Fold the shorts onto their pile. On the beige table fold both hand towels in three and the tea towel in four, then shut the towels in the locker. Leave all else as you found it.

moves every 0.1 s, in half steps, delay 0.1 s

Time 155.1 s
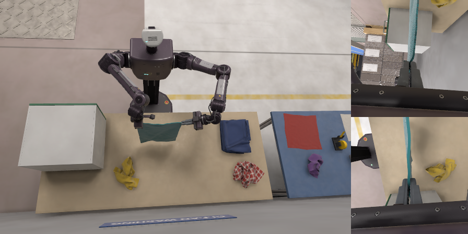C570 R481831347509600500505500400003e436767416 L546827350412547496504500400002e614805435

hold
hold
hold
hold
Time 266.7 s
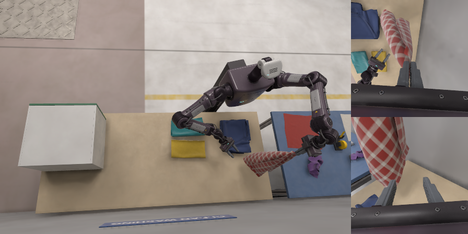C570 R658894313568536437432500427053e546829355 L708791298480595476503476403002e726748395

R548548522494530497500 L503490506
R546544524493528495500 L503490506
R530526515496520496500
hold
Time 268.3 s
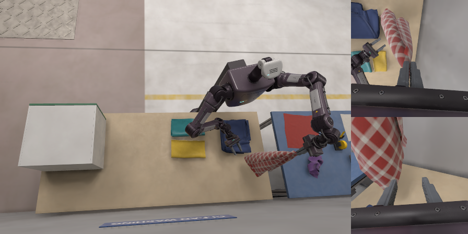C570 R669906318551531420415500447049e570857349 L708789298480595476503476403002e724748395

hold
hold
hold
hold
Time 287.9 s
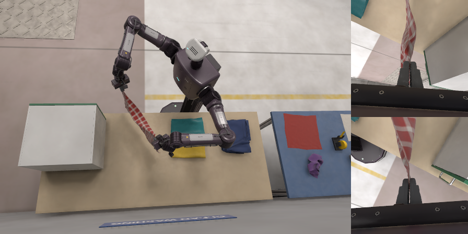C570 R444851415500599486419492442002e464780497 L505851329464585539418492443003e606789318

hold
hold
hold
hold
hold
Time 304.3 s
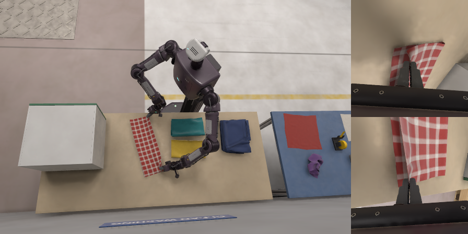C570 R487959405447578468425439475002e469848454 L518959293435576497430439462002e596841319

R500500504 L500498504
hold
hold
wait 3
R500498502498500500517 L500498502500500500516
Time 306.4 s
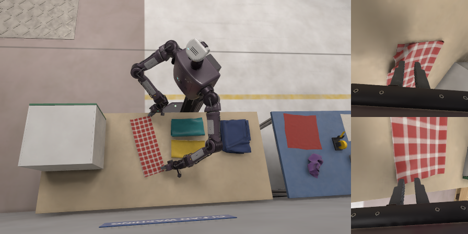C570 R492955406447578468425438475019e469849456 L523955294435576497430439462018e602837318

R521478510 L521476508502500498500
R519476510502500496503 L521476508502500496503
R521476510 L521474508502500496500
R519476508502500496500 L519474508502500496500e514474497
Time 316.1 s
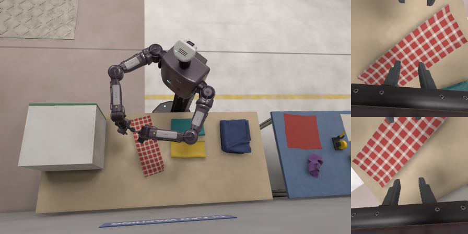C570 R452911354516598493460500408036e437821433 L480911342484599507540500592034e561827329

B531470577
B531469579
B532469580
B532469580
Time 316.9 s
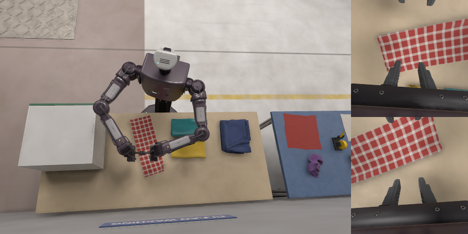C570 R470911307517598501507500400036e421821370 L500911309483599499493500600034e579827335

B524476562
B522478555
B519481548
B515484539
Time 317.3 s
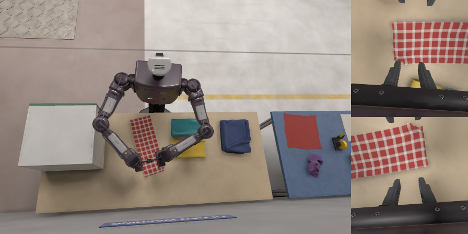C570 R483911292517598505525500403036e423821344 L512911299483598496475500597034e585827339

B511487530
B508491522
B504495513
L502498504
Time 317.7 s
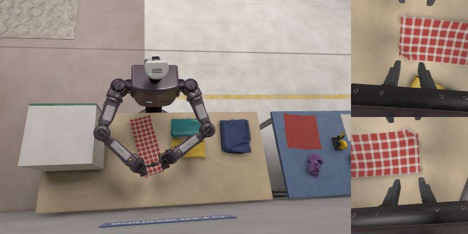C570 R489911286516598506533500406036e425821331 L518911296484599495467500594034e587827342

hold
hold
hold
hold
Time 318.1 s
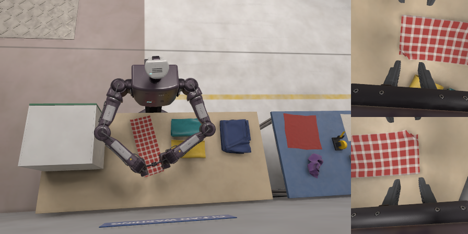C570 R490911287516598506533500406036e426821330 L518911296484598494467500594034e588827343

hold
R500506502e508508497 L500506502e496508498
R500520504e508524497 L500520504e496524498
R500534504e506540499 L500536504e496540498
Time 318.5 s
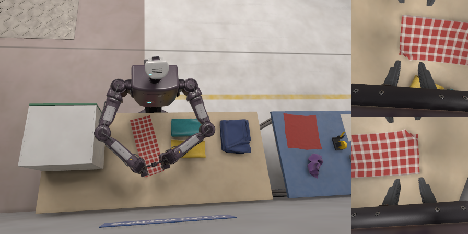C570 R490913286516598506533500406036e426822330 L518913296484598495467500594034e587828343

R500546504e508548499 L500546502e494546499
R498552502e510548499 L500552502e494548499
R500548502e510546497 L500548502e494544499
R500538502e506544497 L500540504e496542498
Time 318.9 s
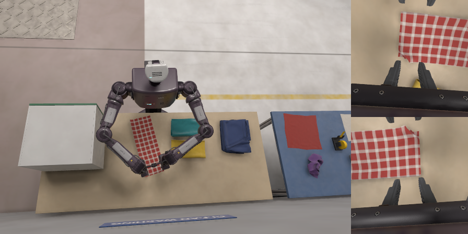C570 R490923286516598506533500406036e426831330 L518924296484598495467500594034e587837343

R500524504e504536498 L500524504e498536498
hold
L500498502
R500498502
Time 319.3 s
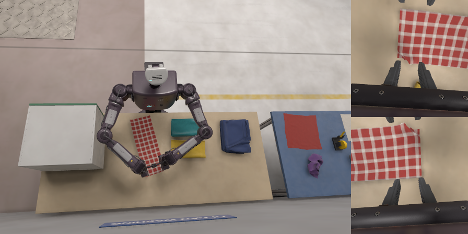C570 R490928286516598506533500406036e426838330 L518928296484598494467500594034e588844343

hold
hold
R499530494502500502500 L499530492502502500500
R501558486502502502500 L496558482504502500500
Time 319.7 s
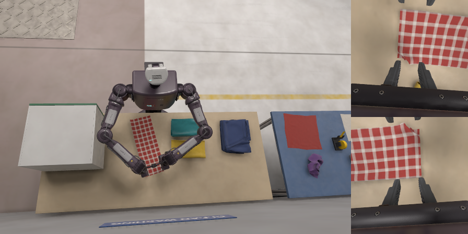C570 R490929286516598506533500406036e426838330 L518929296484598495467500594034e587844343

R500568482504504502500 L496568478504502500500
R500564482 L496562480504502502500
R501558486502502504500 L497558486504502502500
R499552490502502504500 L497554490504502500500
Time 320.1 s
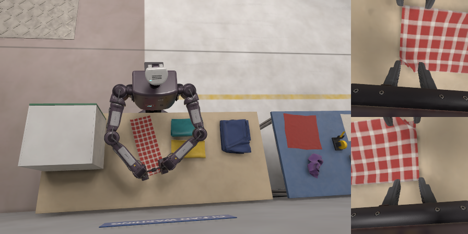C570 R490944282515598509532504405036e435845329 L517943291483599499469496595034e580850341

R501546494502502502500 L497548494504502500500
R500546496502502502500 L499544494502502500500
R500542498502502502500 L502542496502502500500
R500540502502502502500 L502540498
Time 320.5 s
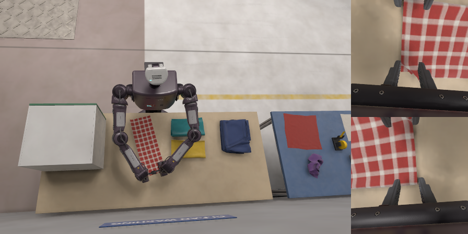C570 R490955279513598511530507405036e447851330 L517954289483599502471493595034e571855341

R500536504 L500534502502500502500
R500528504500500502500e573530523 L502528502
R500518504e554522521 L500522502
R501512506 L500518504
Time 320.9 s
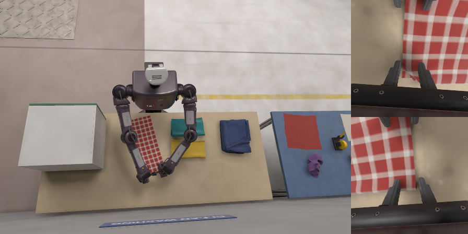C570 R491963279512598513530509405036e461858334 L517962288482598504471491595034e566859341

R497510506 L500512504
R497510508 L500510504
R497506508e498502500 L500508504
R497502510e492498497 L500504504
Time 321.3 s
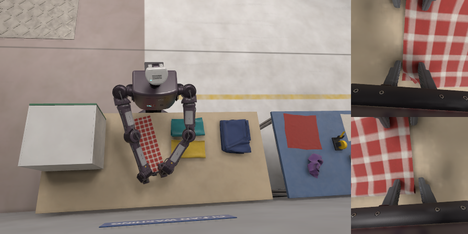C570 R491965278512598513529509405035e466861337 L517965288482598504471491595034e563860342

Re496502500 L500504504500500500503
hold
L500502504502500500503
L500502504502500500503
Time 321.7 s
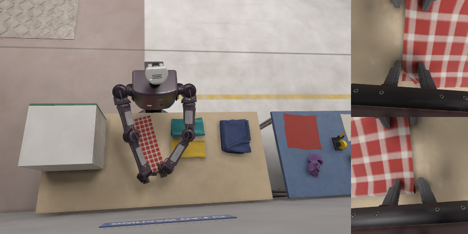C570 R491965278512599512529508405036e465860336 L517965288482598503471491595036e562861342

hold
hold
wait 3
R497502512502500500494 L500504504500500500494
R495502515502500500488 L501504506500500500488
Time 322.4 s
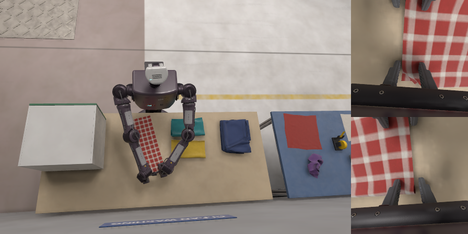C570 R491965278512599512529508405036e465860336 L517965288483598504471491595031e562861342

R496502516 L499502512
R494502519502500500483 L497502514500500502492
R494502523 L498502516
R494502523502500500490 L498502516502500500493
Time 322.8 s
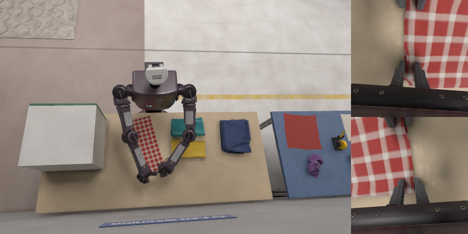C570 R491965278512599512530508405019e463859335 L517965288482598503470492595018e564861342

R494502523502500500490 L497502514
R492502519502500500497 L497504512502500500495
L499502510
R495504515 L501504510500500500495
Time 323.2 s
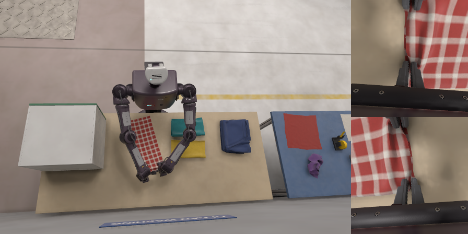C570 R490965281513598513530509405007e459858334 L516965290482598503470491595005e564861342

R496504516 L501504510
R494502517 L501504510
hold
L501504508
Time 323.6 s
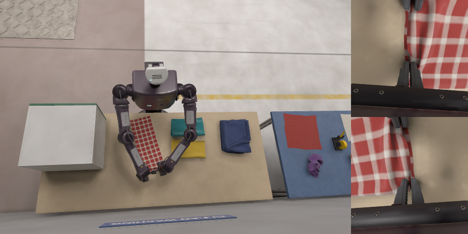C570 R490965282513598513530509405007e456857333 L516965291482598503471492595002e566861342

hold
hold
hold
R495496511498500500500 L501494506
R495484513496500500500 L501484508498500498500
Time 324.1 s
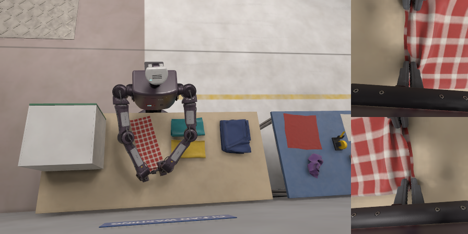C570 R490965282513598513530509405007e456857333 L516965291482598503471491595002e566861342

R495476513 L501476508496500498500
R495468511496500498495 L499470510496500498500
R497466512496500498500 L499468512496500498500
R497466512496500498500 L497468512e514482497
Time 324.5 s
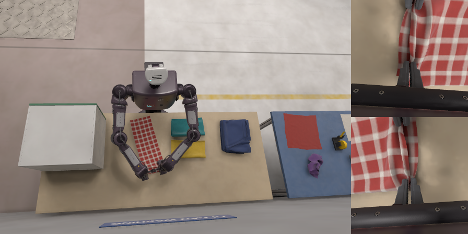C570 R489960283513599510530506405005e445853331 L516960292483599501471494595002e571859342

R498466516 L495466515498500500500e516480497
R496462518498500498500 L498464516498500498500
R494460523 L496462520496500498500
R492460525496500500500 L494460525
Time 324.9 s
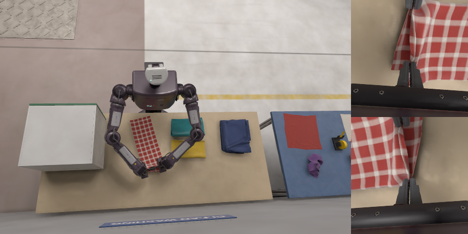C570 R488953287514599508530503405002e435848330 L515953295484599499471497596002e576856342

R492460527 L493458529498500500500
R493460529498500498500 L493458529498500498500
R492458527498500498500 L492460527496500498500
R491460529496500498500 L492460527496500498500
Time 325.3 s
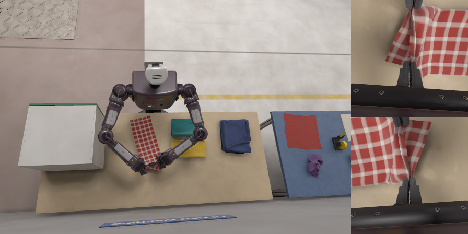C570 R487944292515599505530501404002e425844331 L513944301485599496470499596002e582853343

R493460529496500498500 L495460529496500498500
R493460531496500498500 L493460531496500498500
R491460533496500498500e471476509 L491460533496500498500
R491460533496500498500e471476511 L491460533496500498500e508480497
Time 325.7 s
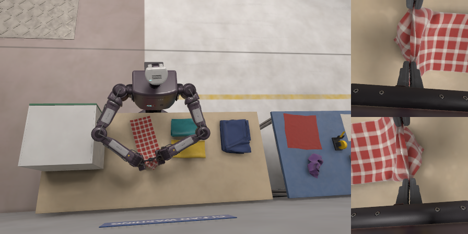C570 R485935298516599502530497405002e416840334 L511935307486599493470503595002e585850343

R489460535496500498500 L491460535494500499500e503470494
R489460537494500501500 L491460535494500499500e501462492
R490460539494500501500 L490460539496502498500e497454490
R491462537496500498500 L491462537496500498500e493456491
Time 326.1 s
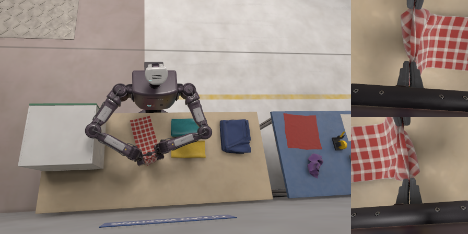C570 R482926305517599498529493405002e408835337 L509927314487598489470507595002e587844342

R494476523 L494476525
R499492508
hold
hold
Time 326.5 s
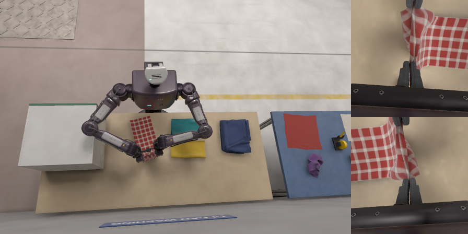C570 R481922309517598496529491405002e404833340 L508922318488598487470509595002e586838341

hold
hold
hold
R502498504 L500498504
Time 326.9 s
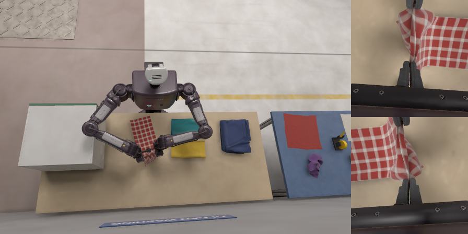C570 R481923309517598497529492405002e404833339 L508923318487598487470508595002e586838341

hold
R502498502
hold
hold
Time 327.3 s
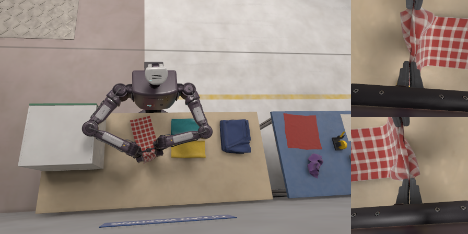C570 R481923309517598497529492405002e404833339 L508923318487598487470508595002e586838341

hold
hold
hold
hold
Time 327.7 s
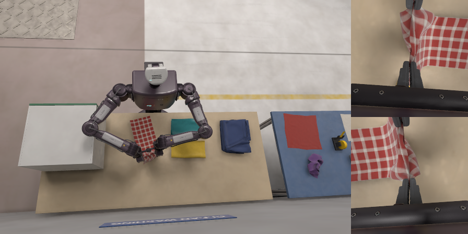C570 R481922309517598497529492405002e404833339 L508923318487598487470508595002e586838341

hold
hold
hold
hold
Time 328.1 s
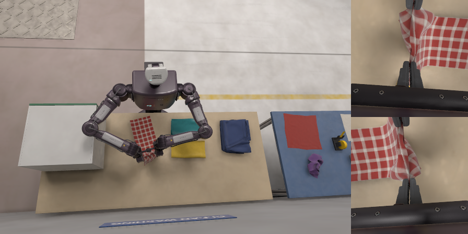C570 R481923309517598497529492405002e404833339 L508923318487598487470508595002e586838341

hold
hold
hold
hold
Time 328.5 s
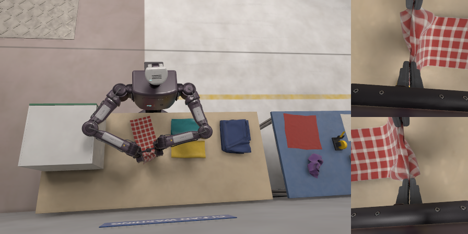C570 R481923309517598497529492405002e404833339 L508923318487598487470508595002e586838341

hold
hold
hold
hold
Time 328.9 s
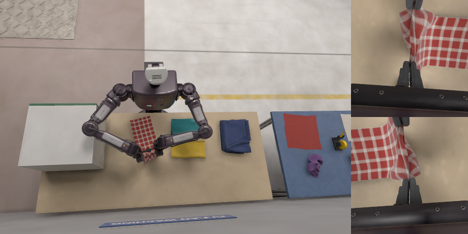C570 R481923309517598497529492405002e404833339 L508923318487598487470508595002e586838341

hold
hold
B494498500
B484495500
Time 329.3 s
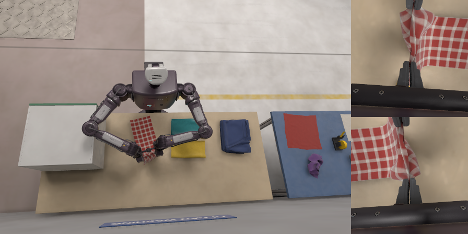C570 R481923309517598497529492405002e404833339 L508923318487598487470508595002e586838341

B471491500
B460487500
B451484500
B445482500
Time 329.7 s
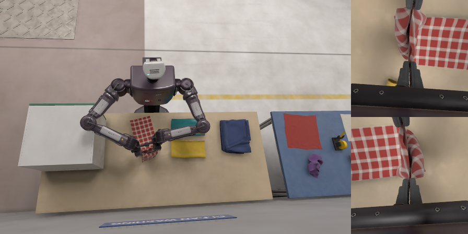C570 R476923323517598497529492405002e399833351 L503923332487598487470508595002e582838352

B441481500
B440481500
B443482500
B448484500
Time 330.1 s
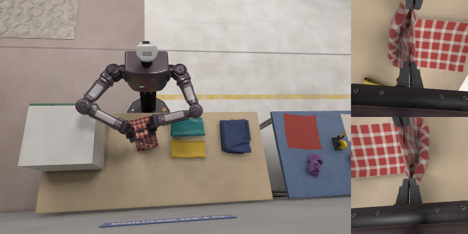C570 R465922348517598496529491405002e390833375 L492922357488598487470509595002e572838377

B455486500
B464488500
B475492500
B487496500
